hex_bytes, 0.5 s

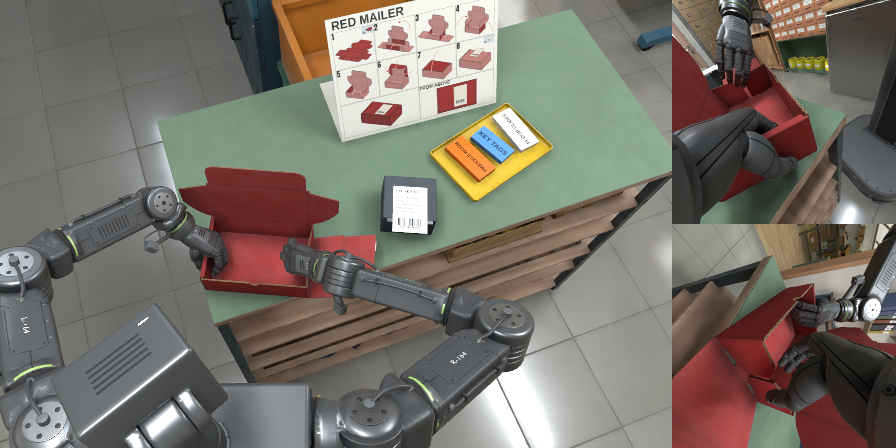R -40 1179 500, 11 80 60, -99 7 8, 34, tips 13 16 105, 18 64 106, 4 62 105, -10 60 103, -24 62 92. L -250 1223 487, -4 94 -33, -100 -2 8, 9, tips 12 -28 104, 18 -50 105, 3 -50 105, -10 -50 102, -23 -52 92. Base. Camera 1246, 2 90 44, 100 -2 0

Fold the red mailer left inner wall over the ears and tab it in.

7E24FA673798C489940007FE7077ED8028E07F28019127F77FD9297FE8079027B3800800800800800800EBE800800800800800800800800800800800800800800800800800800
